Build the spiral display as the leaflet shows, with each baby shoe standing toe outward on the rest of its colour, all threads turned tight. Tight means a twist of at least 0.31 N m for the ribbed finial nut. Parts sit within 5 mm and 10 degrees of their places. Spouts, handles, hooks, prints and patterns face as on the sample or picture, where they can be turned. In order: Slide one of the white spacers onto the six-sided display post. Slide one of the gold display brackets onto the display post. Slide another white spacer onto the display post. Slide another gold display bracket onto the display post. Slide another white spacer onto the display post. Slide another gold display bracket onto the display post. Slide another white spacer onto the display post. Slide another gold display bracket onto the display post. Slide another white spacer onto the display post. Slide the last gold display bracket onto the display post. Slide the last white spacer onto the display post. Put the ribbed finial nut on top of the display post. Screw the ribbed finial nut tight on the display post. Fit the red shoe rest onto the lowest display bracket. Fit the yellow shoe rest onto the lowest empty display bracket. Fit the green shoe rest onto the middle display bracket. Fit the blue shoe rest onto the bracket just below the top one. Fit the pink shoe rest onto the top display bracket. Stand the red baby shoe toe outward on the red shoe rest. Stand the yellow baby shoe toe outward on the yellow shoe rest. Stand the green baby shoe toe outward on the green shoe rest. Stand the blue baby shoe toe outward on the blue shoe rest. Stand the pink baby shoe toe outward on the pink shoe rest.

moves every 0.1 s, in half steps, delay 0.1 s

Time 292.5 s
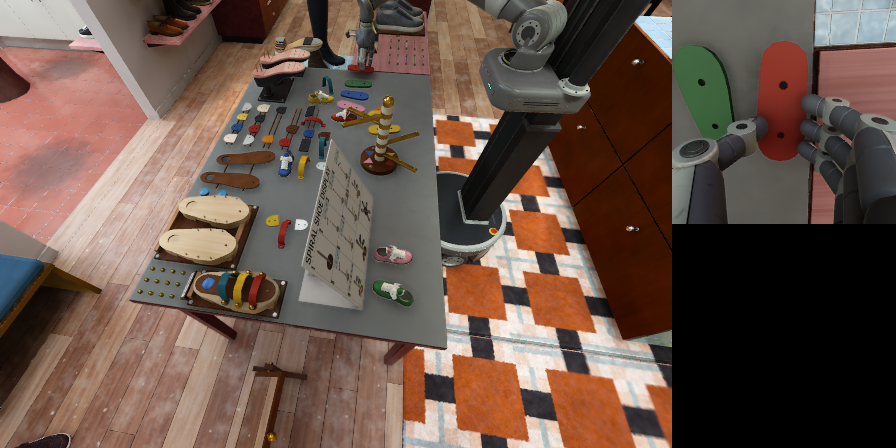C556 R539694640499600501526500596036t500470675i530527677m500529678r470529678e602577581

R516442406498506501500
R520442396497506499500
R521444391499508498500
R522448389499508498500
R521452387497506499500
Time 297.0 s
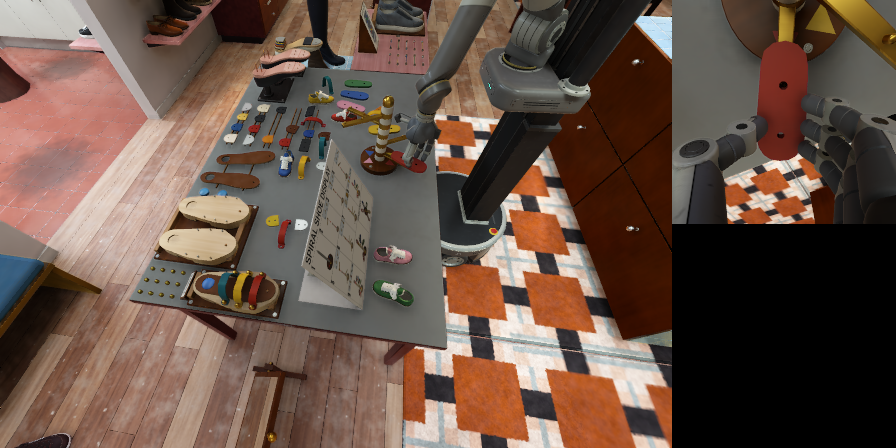C556 R574688455500600500562500579036t500470675i530527677m500529678r470529678e610532476

R500512500
R498512501501500502500
R498512501
R502512499
R500508500
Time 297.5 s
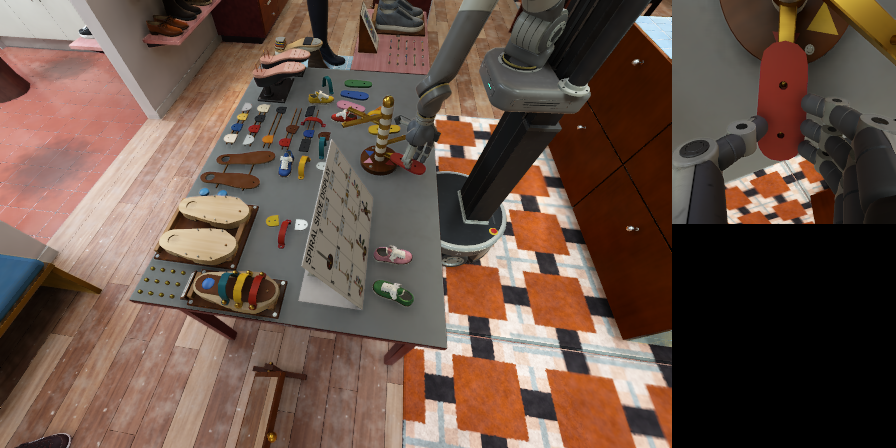C556 R574691455499600500562500579036t500470675i530527677m500529678r470529678e609534474

hold
hold
hold
Rt500515496i500494499m500491498r500492498
Rt500508498i500499500m500496499r500496499
Rt500499500i500504501m500502500r500502500
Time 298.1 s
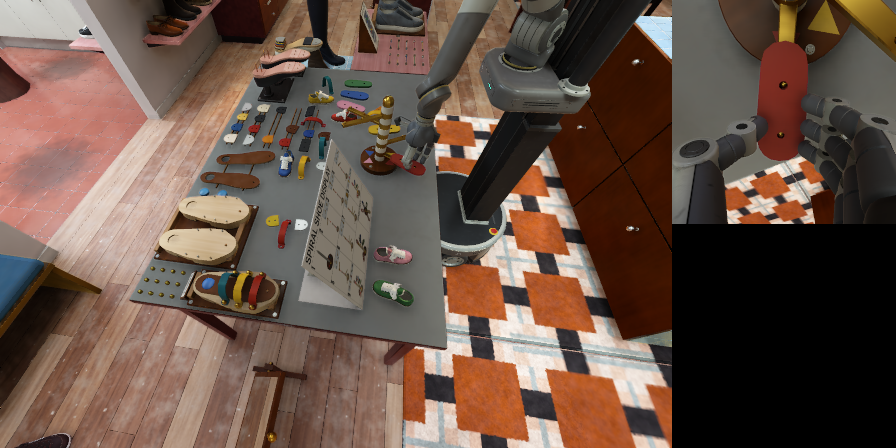C556 R573691455499600500562500579036t500470675i530527677m500529678r470529678e609534474

Rt500495501i500506501m500504500r500504500
Rt500494501
Rt500495500
Rt500498500
hold
R500488500
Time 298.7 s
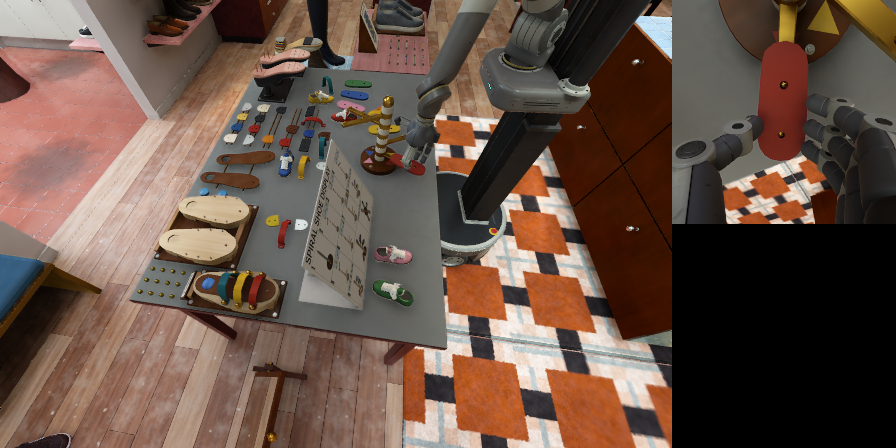C556 R573691455499600500562500579044t500465676i530532678m500533678r470533678e609534474

R500464500
R501434502
R501408502e569438551
R495400515501494497500t500502500i500498500m500499500r500498500
R485410540501488497500t500508498i500496499m500496499r500496499
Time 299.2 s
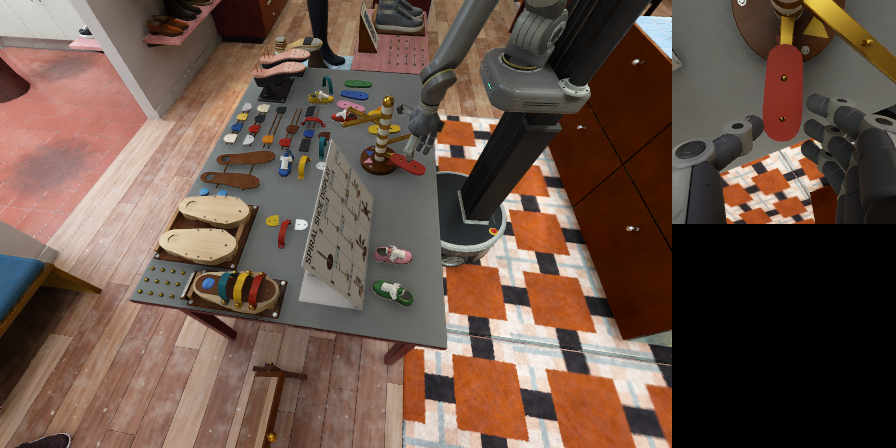C556 R573671456499600500560500580044t500465676i530532678m500533678r470533678e621522484

R476432565500482500500t500503499i500498499m500498499r500498499
R472458588502476499500t500509498i500495499m500495499r500495499
R472482601501472497500t500501500i500499500m500499500r500499500
R475498604501470497500t500506499i500497500m500497500r500497500
R482512605500470500500t500496502i500502501m500501501r500501501
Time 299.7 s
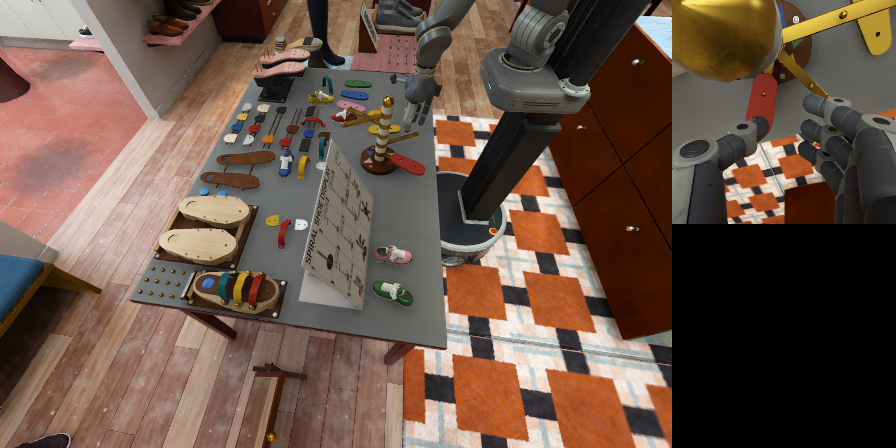C556 R566660480500600500540500592033t500472675i530528677m500529677r470528677e626517498

R489524605501470502500
R494536603502472499500t500495501
R499548599502472499500i500501500
R505558592501474502500t500499500
R510564588501476502500
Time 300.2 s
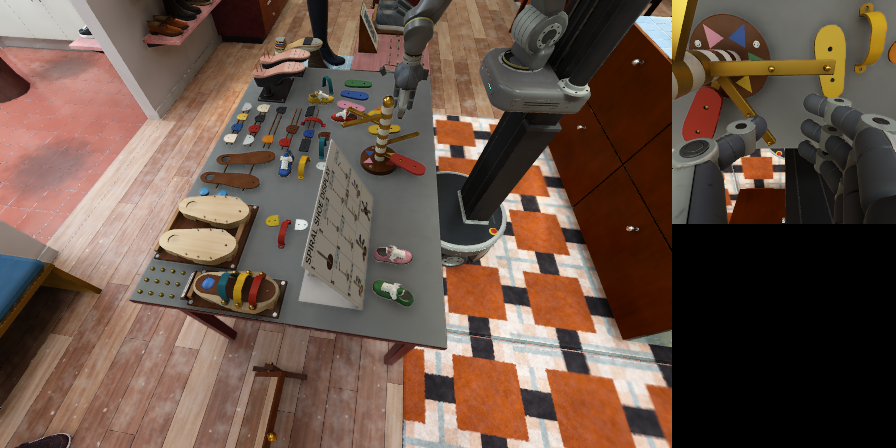C556 R565669505500600500516500599038t500468676i530530678m500529678r470529678e617520509

R512570583502476499500
R514578576502478499500
R514576563501484502500
R513562546501488502500
R511542528503492501500
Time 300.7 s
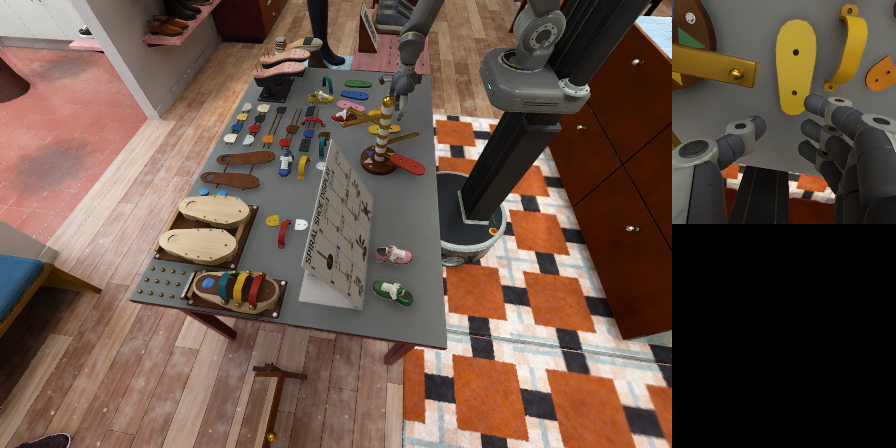C556 R568688526500600500497500600038t500468676i530530678m500529678r470529678e603530522

R502518512
hold
R499502498500500500500
hold
R500502500
